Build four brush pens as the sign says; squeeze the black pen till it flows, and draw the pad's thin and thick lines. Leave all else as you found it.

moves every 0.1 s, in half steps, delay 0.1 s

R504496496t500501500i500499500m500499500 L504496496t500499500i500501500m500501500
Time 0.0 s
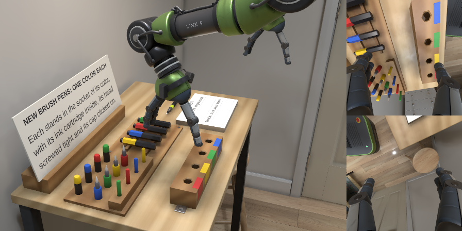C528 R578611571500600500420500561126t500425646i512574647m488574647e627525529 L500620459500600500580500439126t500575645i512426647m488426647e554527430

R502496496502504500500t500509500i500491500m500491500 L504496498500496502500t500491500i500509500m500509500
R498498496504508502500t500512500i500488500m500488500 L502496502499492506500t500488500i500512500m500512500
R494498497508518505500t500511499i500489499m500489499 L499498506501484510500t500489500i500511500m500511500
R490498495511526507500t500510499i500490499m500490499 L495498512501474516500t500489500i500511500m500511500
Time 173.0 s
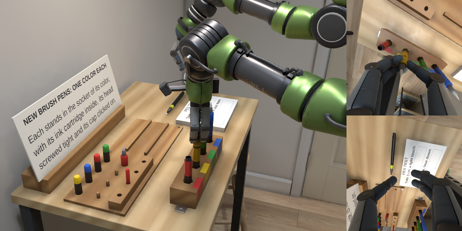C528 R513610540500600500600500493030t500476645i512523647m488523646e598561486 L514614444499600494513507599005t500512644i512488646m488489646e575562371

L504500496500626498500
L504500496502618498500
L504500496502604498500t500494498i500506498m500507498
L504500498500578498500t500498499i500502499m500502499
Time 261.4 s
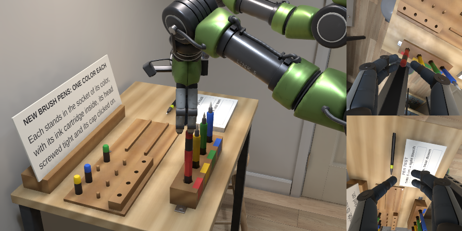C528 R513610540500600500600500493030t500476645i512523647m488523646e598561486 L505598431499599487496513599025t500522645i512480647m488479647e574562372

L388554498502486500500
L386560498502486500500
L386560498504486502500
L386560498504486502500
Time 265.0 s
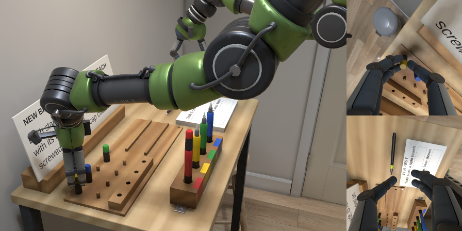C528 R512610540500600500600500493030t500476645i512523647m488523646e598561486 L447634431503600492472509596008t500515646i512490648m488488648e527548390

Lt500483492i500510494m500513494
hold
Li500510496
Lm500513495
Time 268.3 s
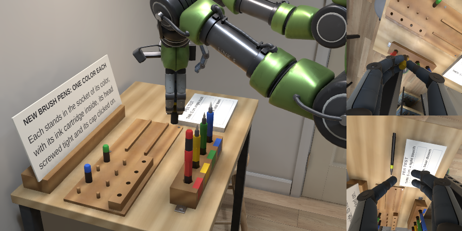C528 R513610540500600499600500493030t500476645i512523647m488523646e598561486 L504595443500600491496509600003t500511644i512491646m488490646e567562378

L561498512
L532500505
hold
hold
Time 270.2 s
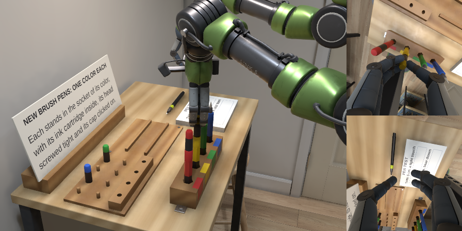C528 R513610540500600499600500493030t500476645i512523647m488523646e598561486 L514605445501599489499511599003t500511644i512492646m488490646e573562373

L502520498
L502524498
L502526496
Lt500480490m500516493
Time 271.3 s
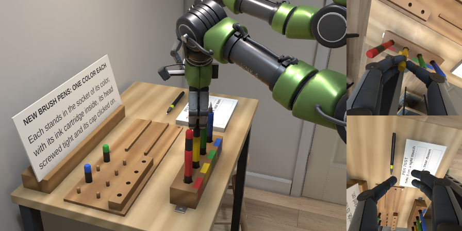C528 R513610540500600500600500493030t500476645i512523647m488523646e598561486 L514606445501599489498511599002t500510643i512490645m488490646e573562373

L503494494t500502500i500498500m500498500
Lt500503500i500497500m500497500
Lt500504500i500496500m500496500
Lt500509501i500491500m500491500
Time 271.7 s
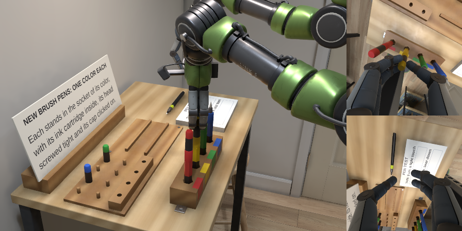C528 R512610540500600499600500493030t500476645i512523647m488523646e598561486 L514606445501599489499511599008t500513643i512488645m488488646e574562373

Lt500507502i500490501m500489501
Li500493501m500493501
Lt500502501i500498501m500498501
hold
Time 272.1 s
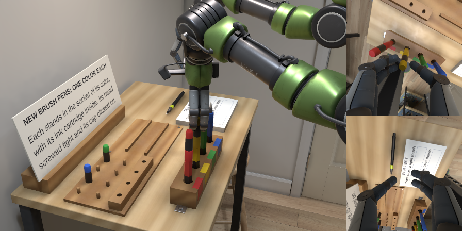C528 R513610540500600499600500493030t500476645i512523647m488523646e598561486 L514605445501599489499511599025t500521645i512478646m488478647e574562373

Lt500501500m500501500
hold
hold
L502484498
L500466500t500499500i500501500m500501500
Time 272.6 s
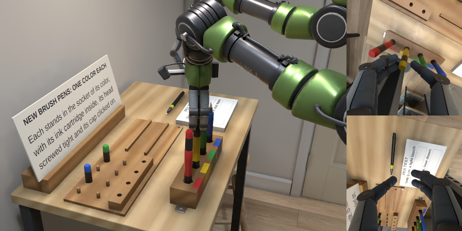C528 R513610540500600499600500493030t500476645i512523647m488523646e598561486 L514605445501599489499511599026t500522645i512479647m488479647e574562373

L483450507500498500500
L463450511500494500500
L434484520500490500500
L413524526500488500500
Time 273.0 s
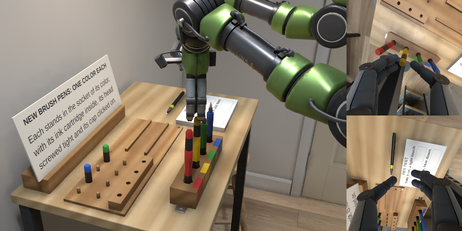C528 R513610540500600500600500493030t500476645i512523647m488523646e598561486 L510597446501599489496511599024t500521645i512480647m488480647e568562377

L401552531502486500500
L395558531502486502500
L395560531502486502500
L397560531502486502500
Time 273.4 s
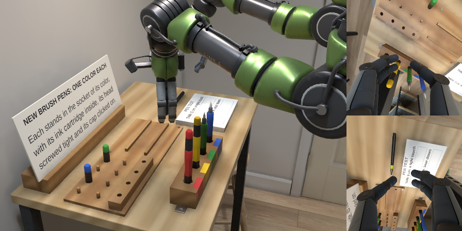C528 R512610540500600500600500493030t500476645i512523647m488523646e598561486 L491606452503599490488511599024t500521645i512480647m488480647e557560387

L397560531502486502500
L397560533502484502500
L397558531502486504500
L403554529502486504500
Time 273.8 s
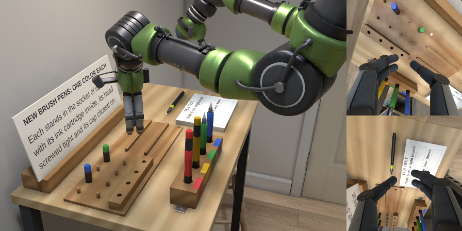C528 R513610540500600500600500493030t500476645i512523647m488523646e598561486 L472617458504599490479510597024t500521645i512480647m488480647e542553396

L424542523502490504500
L448530515502492502500
L475516506
hold
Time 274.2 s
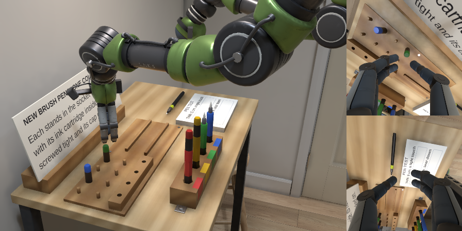C528 R512610540500600499600500493030t500476645i512523647m488523646e598561486 L459625462503600491473510596024t500521645i512480647m488480647e531547402

hold
L502498498
hold
hold
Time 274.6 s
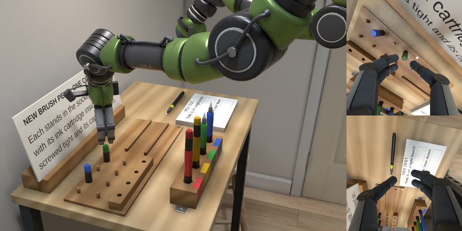C528 R513610540500600499600500493030t500476645i512523647m488523646e598561486 L458625462503600491472509596024t500521645i512480647m488480647e531547402

hold
L502510498
L502522498
L500534498502500502500
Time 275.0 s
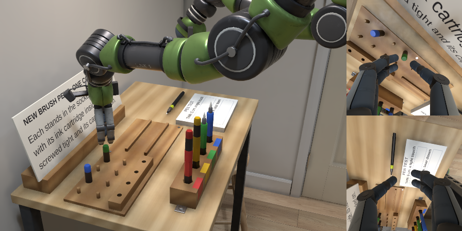C528 R512610540500600499600500493030t500476645i512523647m488523646e598561486 L458626462503600491472509596024t500521645i512480647m488480647e530546403

L500536500
L500532498
L502524498
L502514498500500500500
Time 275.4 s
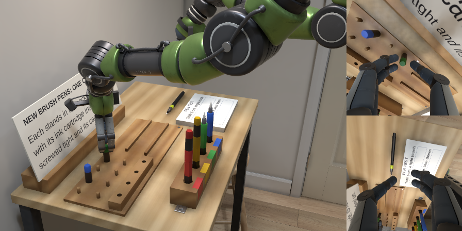C528 R512610540500600499600500493030t500476645i512523647m488523646e598561486 L458633463502600492472508596024t500521645i512480647m488480647e528545404

hold
hold
Lt500496500i500504500m500505500
Lt500495500i500505500
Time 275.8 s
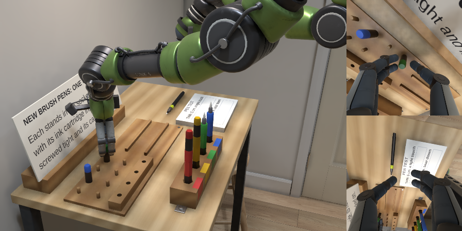C528 R513610540500600499600500493030t500476645i512523647m488523646e598561486 L458634463502600492472508596024t500521645i512480647m488480647e528544404

Lt500495500i500505500m500506500
Lt500495500i500505500m500506500
Lt500495500i500505500m500506500
Lt500495500i500505500m500506500
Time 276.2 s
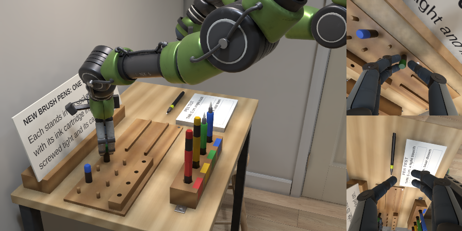C528 R513610540500600499600500493030t500476645i512523647m488523646e598561486 L458634463502600492472508596011t500514645i512486647m488487647e528544404

Lt500501500i500505500m500501500
Lt500496498i500504498m500505498
Lt500487494i500509496m500510495
Lt500480491i500512494m500515493
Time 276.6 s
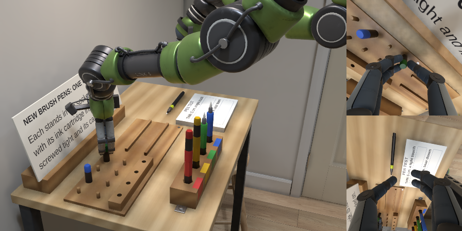C528 R513610540500600499600500493030t500476645i512523647m488523646e598561486 L458634463502600492472508596008t500514646i512489647m488489647e528544404

Lt500485493i500509496m500511495
Lt500487494i500510496m500511495
Lm500512495
hold
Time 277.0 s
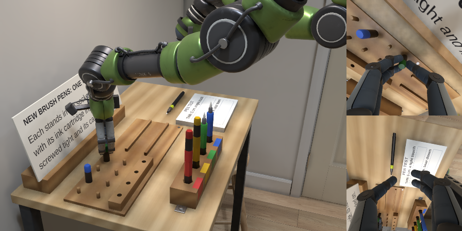C528 R512610540500600499600500493030t500476645i512523647m488523646e598561486 L458634463502600492472508596004t500511644i512489646m488489647e528544404

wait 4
L502484498
L502466498
L502442496
L504424496
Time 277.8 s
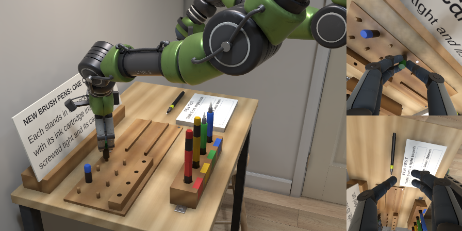C528 R512610540500600499600500493030t500476645i512523647m488523646e598561486 L458631463502600492472508596004t500511644i512489646m488489647e529545404

L512402497500502500500
L526392496500504500500t500486494i500512495m500514494
L557404495500508500500t500484492i500514493m500515493
L589426492500512500500t500482491i500515493m500517492
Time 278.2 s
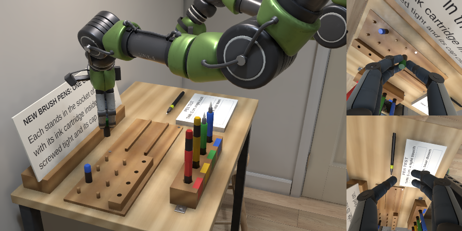C528 R513610540500600499600500493030t500476645i512523647m488523646e598561486 L461613463501600492474508596004t500511644i512489646m488489647e534549400

L611446490498516498500
L621456489498516498500
L623460489500516498500
L625462491500518500500
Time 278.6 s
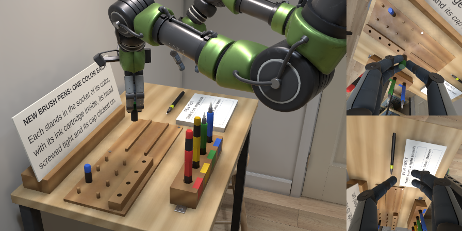C528 R513610540500600499600500493030t500476645i512523647m488523646e598561486 L480603461501600492483508598003t500511644i512490646m488490646e547556394

L623462491500518498500
L623464491500518498500
L621470491500516498500
L617478492500512498500
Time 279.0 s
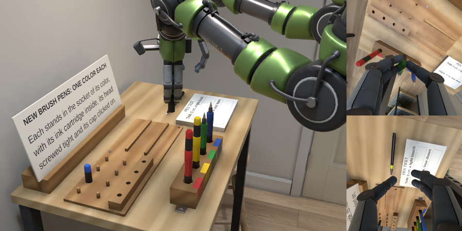C528 R513610540500600499600500493030t500476645i512523647m488523646e598561486 L505596460499600492495508600003t500511644i512490646m488490646e563561385

L593488492
L565496494
L535500495500502500500t500485493i500513494m500514494
Lt500489495i500510495m500511495
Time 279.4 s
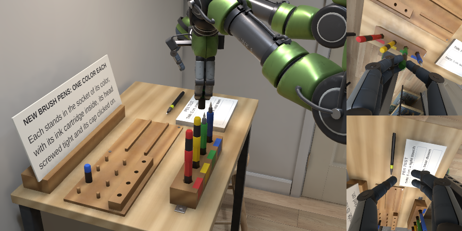C528 R513610540500600499600500493030t500476645i512523647m488523646e598561486 L518594459499600492498508600004t500511644i512490646m488490646e569562379

hold
hold
Li500510496
L502498498
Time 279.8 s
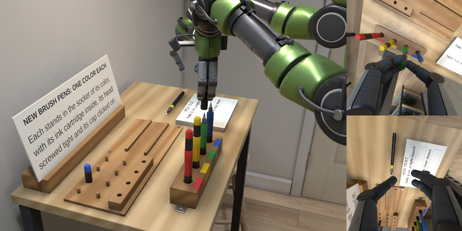C528 R512610540500600499600500493030t500476645i512523647m488523646e598561486 L519595459499600492499508600004t500511644i512489646m488490646e569562379

hold
hold
hold
L502508500498498496500t500487495i500511496m500512495
L504518500496498496500
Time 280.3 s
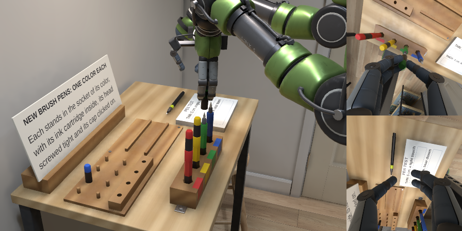C528 R513610540500600499600500493030t500476645i512523647m488523646e598561486 L519595459500600492498508600004t500511644i512489646m488490646e569562379

L504528500496498496500
L502534498
L502536498
L502536496
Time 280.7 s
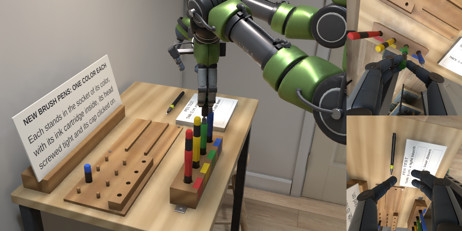C528 R512610540500600499600500493030t500476645i512523647m488523646e598561486 L519601459502599490498510599004t500511645i512489646m488490646e569562379

L502530496
L502524496
L502520498
L502520498t500486493i500512494m500513494
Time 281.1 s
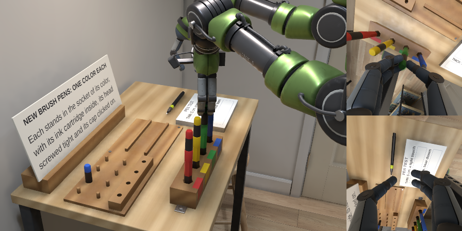C528 R513610540500600499600500493030t500476645i512523647m488523646e598561486 L519605459502600490497510600004t500511645i512489646m488490646e569562379

L502524496t500484492i500514494m500515493
L503528494t500482491i500516493m500516492
Lt500482491i500517493m500517493
L503520494t500481490i500516493m500516493
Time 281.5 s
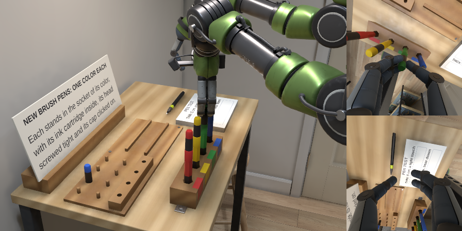C528 R513610540500600499600500493030t500476645i512523647m488523646e598561486 L519606460501600491497509600002t500510643i512489645m488491645e569562379

hold
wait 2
L503506492t500491496i500509497m500509497
L503496492t500501500i500501500m500501500
L503494494t500501500i500499500m500499500
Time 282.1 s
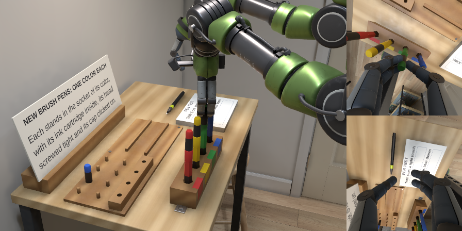C528 R513610540500600499600500493030t500476645i512523647m488523646e598561486 L519606459502600490498510599004t500511643i512489645m488490646e569562379

Lt500502500i500497500m500497500
Lt500503500i500496500m500496500
Lt500507500i500493500m500492500
Lt500508501i500492500m500490500
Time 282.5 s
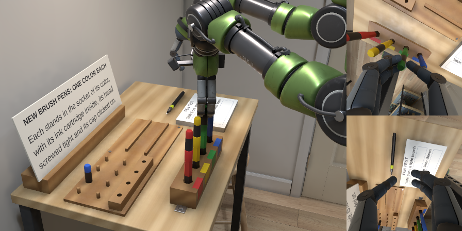C528 R512610540500600499600500493030t500476645i512523647m488523646e598561486 L519606459502599490498510599013t500515644i512484646m488486646e569562378

Lt500506502i500492501m500490501
Lt500504502i500496501
Lt500502501i500500501m500499501
hold
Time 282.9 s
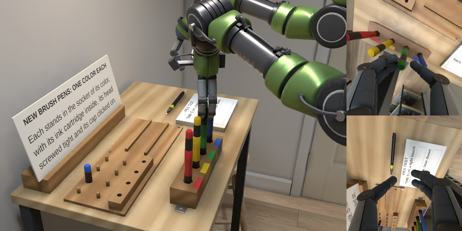C528 R513610540500600499600500493030t500476645i512523647m488523646e598561486 L519605459502599490498510599027t500521645i512477647m488477647e569562378

Lm500502500
hold
hold
L502484498
L498468498t500499500i500501500m500501500
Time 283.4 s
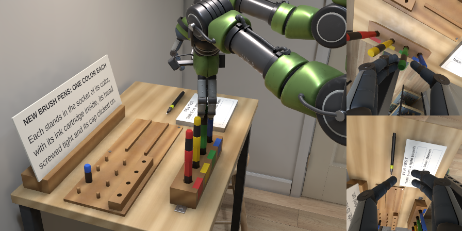C528 R513610540500600499600500493030t500476645i512523647m488523646e598561486 L519605459502599490498510599026t500522645i512479647m488479647e569562378

L485448493
L463446487500498500500m500501500
L434476480500494500500
L408514476500490500500
